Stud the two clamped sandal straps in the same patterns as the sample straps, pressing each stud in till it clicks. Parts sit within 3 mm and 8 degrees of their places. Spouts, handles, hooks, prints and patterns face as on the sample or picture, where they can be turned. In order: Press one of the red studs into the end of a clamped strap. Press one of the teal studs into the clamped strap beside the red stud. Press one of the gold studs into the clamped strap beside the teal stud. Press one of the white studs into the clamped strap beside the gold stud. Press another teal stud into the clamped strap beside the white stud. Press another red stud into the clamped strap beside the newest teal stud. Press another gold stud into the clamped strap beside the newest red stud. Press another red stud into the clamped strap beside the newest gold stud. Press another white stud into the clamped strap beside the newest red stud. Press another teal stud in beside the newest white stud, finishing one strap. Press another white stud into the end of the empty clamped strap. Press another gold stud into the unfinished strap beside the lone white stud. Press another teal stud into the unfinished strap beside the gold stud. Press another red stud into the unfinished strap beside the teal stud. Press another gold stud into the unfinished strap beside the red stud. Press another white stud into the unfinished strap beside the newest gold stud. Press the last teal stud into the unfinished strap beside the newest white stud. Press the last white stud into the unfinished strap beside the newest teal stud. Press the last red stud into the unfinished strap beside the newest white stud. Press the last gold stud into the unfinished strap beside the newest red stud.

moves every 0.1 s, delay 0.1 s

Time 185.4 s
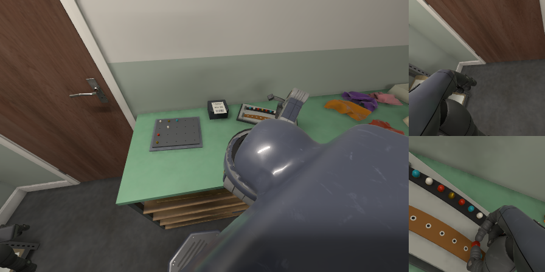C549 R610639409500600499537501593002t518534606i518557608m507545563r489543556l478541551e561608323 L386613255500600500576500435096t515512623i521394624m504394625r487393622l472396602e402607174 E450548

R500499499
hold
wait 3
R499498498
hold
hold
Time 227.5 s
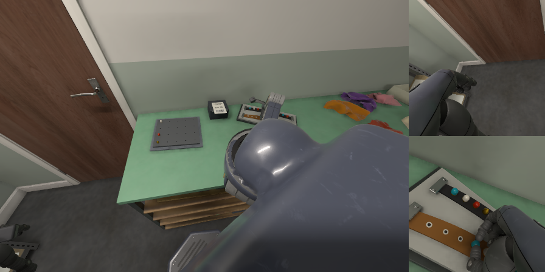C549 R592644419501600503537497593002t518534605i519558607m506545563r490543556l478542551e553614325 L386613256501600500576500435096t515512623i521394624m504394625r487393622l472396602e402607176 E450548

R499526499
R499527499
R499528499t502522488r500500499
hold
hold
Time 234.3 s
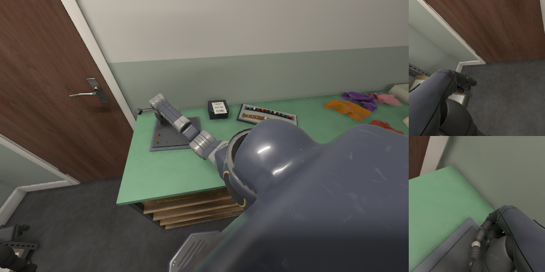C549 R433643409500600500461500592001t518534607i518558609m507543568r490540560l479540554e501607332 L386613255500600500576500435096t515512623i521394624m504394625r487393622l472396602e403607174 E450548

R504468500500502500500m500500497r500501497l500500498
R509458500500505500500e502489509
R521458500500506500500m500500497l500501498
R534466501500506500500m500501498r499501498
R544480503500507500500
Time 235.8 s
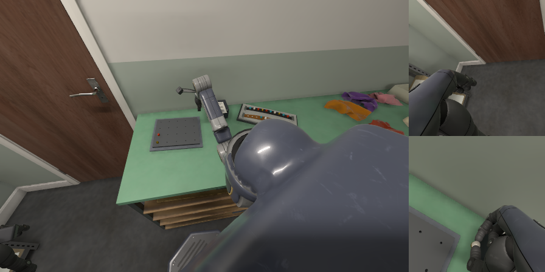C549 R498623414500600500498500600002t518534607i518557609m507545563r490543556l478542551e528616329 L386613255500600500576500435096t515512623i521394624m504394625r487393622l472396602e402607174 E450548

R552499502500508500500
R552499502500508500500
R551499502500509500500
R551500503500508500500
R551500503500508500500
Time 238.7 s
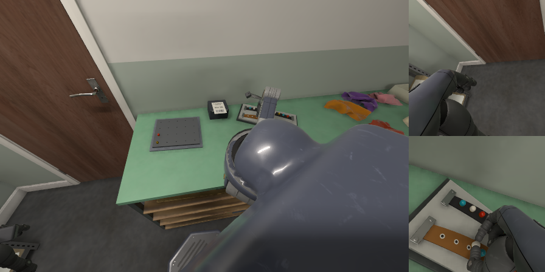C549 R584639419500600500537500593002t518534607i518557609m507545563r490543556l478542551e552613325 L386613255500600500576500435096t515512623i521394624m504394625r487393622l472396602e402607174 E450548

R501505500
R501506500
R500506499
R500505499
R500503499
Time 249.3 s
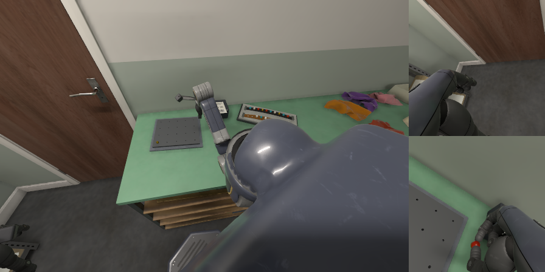C549 R503623400500600499502501600002t517534606i518557608m507545563r490542556l478542551e529622321 L386613255500600500576500435096t515512623i521394624m504394625r487393622l472396602e402607174 E450548

R552499514501509500500e517497501
R552499514501508500500
R552499513500508500500
R552500513500509500500
R551499513500508499500
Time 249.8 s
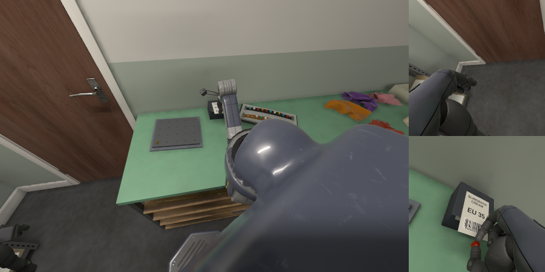C549 R532623408499600500518500598002t517534606i518557608m507545563r490542556l478542551e537620322 L386613255500600500576500435096t515512623i521394624m504394625r487393622l472396602e402607174 E450548

R551499513500508499500
R552499513501508500500
R551499513501507500500
R551500513501507500500e518487507
R551503513500507500500
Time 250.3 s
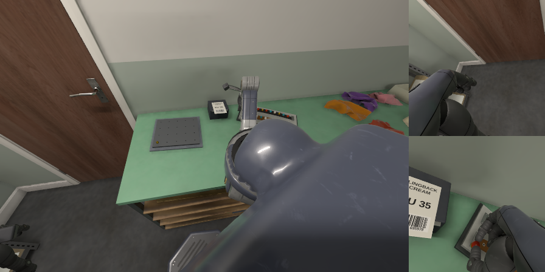C549 R560624416499600500532500595002t517534606i518557608m507545563r490542556l478542551e546614326 L386613255500600500576500435096t515512623i521394624m504394625r487393622l472396602e402607174 E450548

R549509512500506499500
R538521509501503499500
R526531506
R513529503
R505521500
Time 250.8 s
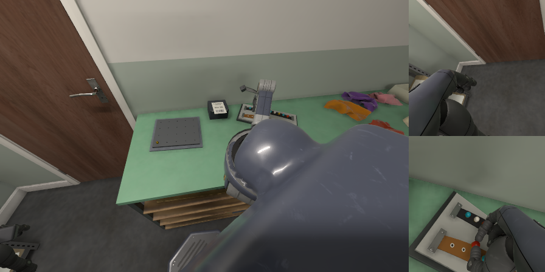C549 R578636420500600500537501593002t517534606i518557608m507545563r490542556l478542551e550612326 L386613255500600500576500435096t515512623i521394624m504394625r487393622l472396602e402607174 E450548

R501511498
hold
hold
hold
hold
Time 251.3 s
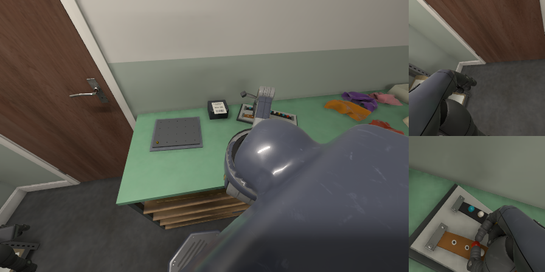C549 R579639420500600500537500593002t517534606i518557608m507545563r490542556l478542551e550613325 L386613255500600500576500435096t515512623i521394624m504394625r487393622l472396602e402607174 E450548

hold
R499499499
R499498499
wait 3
R499503499
R499507499
R499507499
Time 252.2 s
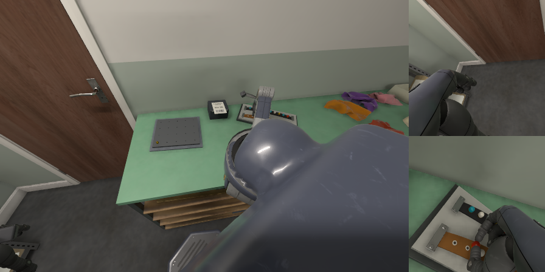C549 R578640421500600500537500593002t517534606i518557608m507545563r490542556l478542551e549614325 L386613255500600500576500435096t515512623i521394624m504394625r487393622l472396602e402607174 E450548

R500506499
R500505499
R500504498
hold
hold
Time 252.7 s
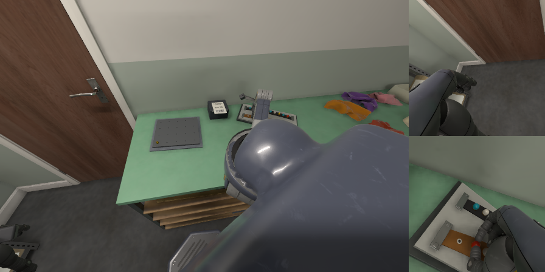C549 R578643420500600500537500593002t517534606i518557608m507545563r490542556l478542551e549615324 L386613255500600500576500435096t515512623i521394624m504394625r487393622l472396602e402607174 E450548

R500499499
Rt501505497i501495497r500501500
Rt501504498i501496498r500501501
R500500499t501508496i501493496m500500501r500500501l501500501
R500501499t501510495i502491494
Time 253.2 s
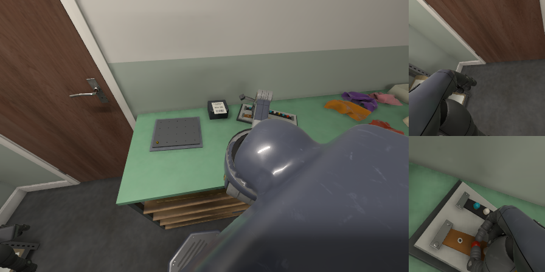C549 R578643420500600500537500593002t518534606i518557608m507545563r490543556l478542551e549615324 L386613255500600500576500435096t515512623i521394624m504394625r487393622l472396602e402607174 E450548

R500501499i502490494
R500501499t501511495m500500499r500501499
R500502499t501512494i502489494l500500499
R500503499t502515492i503487492
R500505499t502517491i503485491
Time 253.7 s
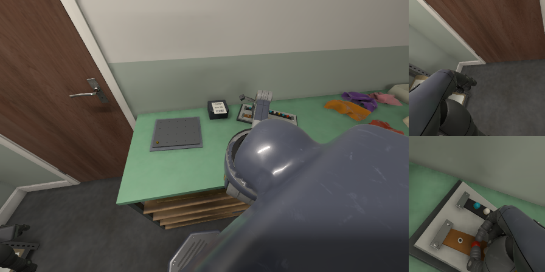C549 R578644421500600500537500593002t517534606i518557608m507545563r490543556l478542551e549615325 L386613255500600500576500435096t515512623i521394624m504394625r487393622l472396602e402607174 E450548

R500506499t503519489i504483489
R500508499t503521488i504481488
R500511499t503523486i504480486
R500513499
R500515499
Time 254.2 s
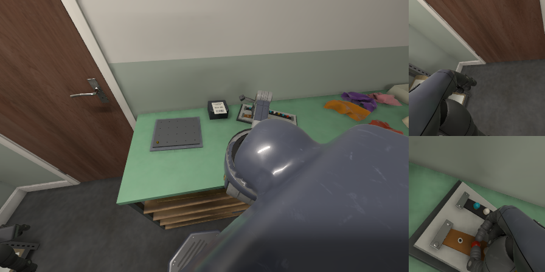C549 R579644422501600502537498593002t518534606i519557608m507545563r490543556l478542551e549615325 L386613256500600500576500435096t515512623i521394624m504394625r487393622l472396602e402607175 E450548

R500517499t503522487
R500519499
R500521499
R500523499
R500525499
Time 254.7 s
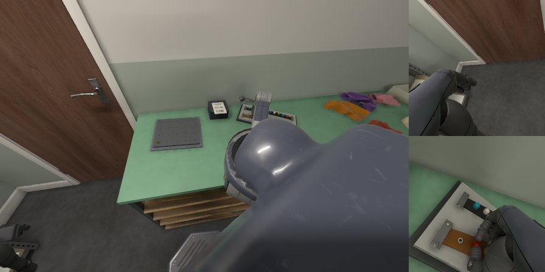C549 R579644422501600503537497593002t517534606i519557607m507545563r490543556l478542551e549615326 L386614256501600500576500435096t515512623i521394624m504394625r487393622l472396602e403607176 E450548

R499526499
hold
hold
R500518499t503517491i503484491
R500510499t501506498i501494498
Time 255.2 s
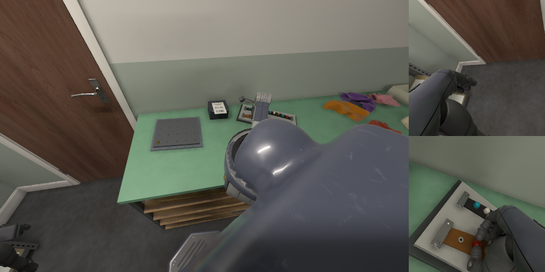C549 R579644422501600502537498593002t517534605i519558607m507545563r490543556l478542551e549615326 L386613256500600500576500435096t515512623i521394624m504394625r487393622l472396602e402607176 E450548

R500504499t500499500i501500500
R500498499t500497501i500502500
R499488499
R499477499t500498500
R495464496500498500500t500501500i499502501m500499504r500498503l500499503e506492506
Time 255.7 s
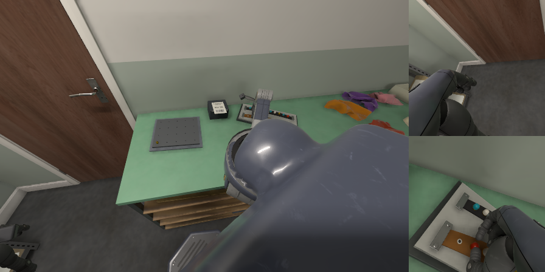C549 R578640420500600500537500593006t517531606i519560607m507545563r490543556l478542551e549614325 L386613255500600500576500435096t515512623i521394624m504394625r487393622l472396602e402607174 E450548

R487457493500495500500t501501500i500502501m500498507r500499503
R474463489500494500500i500502501m500498507r500498506l501498506
R461474485500493501500i500501500m499500506r500499505
R453487482500492500500t500499500m499501504r500500504l500500503
R450496480500492500500m500501503r500500502l500500502
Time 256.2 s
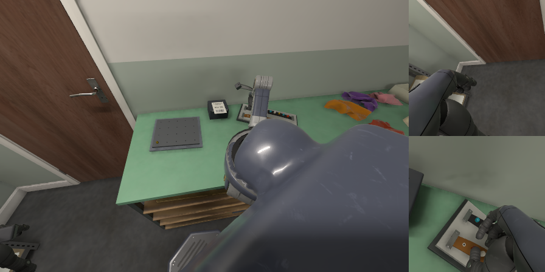C549 R559623413501600501524499597006t518532606i518562608m506543573r490541564l478540557e547615325 L386613255500600500576500435096t515512623i521394624m504394625r487393622l472396602e402607174 E450548

R449500479499492501500r500500502l500500502
R449500480499492501500
R449500480499492500500e488510490
R449500480500492500500r500499501e489509491
R450499480500491501500
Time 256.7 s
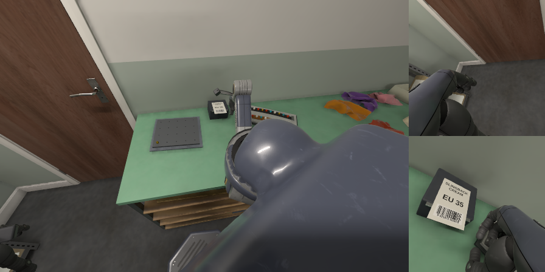C549 R533623404500600501511499599007t518531606i518562608m507543574r490541565l478539559e539622319 L386613255500600500576500435096t515512623i521394624m504394625r487393622l472396602e402607174 E450548

R450499480499491501500
R450500480499491500500
R450500480500491500500
R450499480500491500500
R450499481500491500500
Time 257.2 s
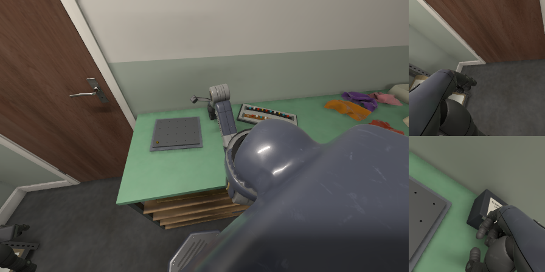C549 R502623392501600500491500600007t518531606i518562608m507543574r490540566l478540559e531625316 L386613255500600500576500435096t515512623i521394624m504394625r487393622l472396602e402607174 E450548

R450500481500491501500e489500501
R450500480500491501500e489499502
R450500480500492500500e487498504
R450499480500492500500
R450499481500492500500
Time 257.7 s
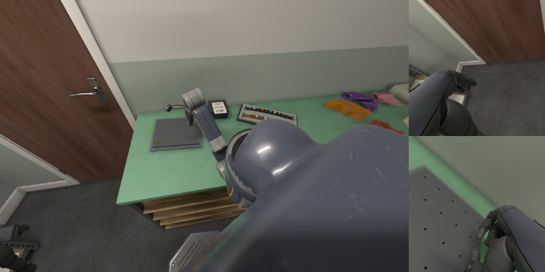C549 R476623382501600500477500597007t518531606i518562608m507543574r490540566l478540559e524625318 L386613255500600500576500435096t515512623i521394624m504394625r487393622l472396602e402607174 E450548

R450499481500492501500
R451500480500493501500
R451501480500493500500
R452505481500493500500
R455513483500495501500
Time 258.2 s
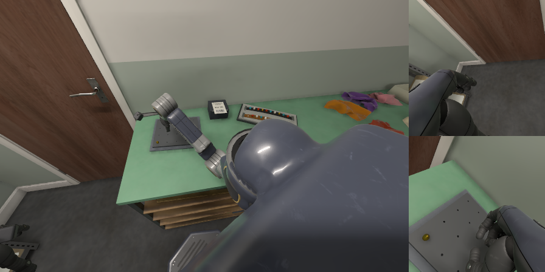C549 R448624372501600500463500593007t518531606i518562608m507543574r490540566l478540559e513621321 L386613255500600500576500435096t515512623i521394624m504394625r487393622l472396602e402607174 E450548

R466526487500497501500e492502495
R478536491
R490533495
R498522498
R501511499
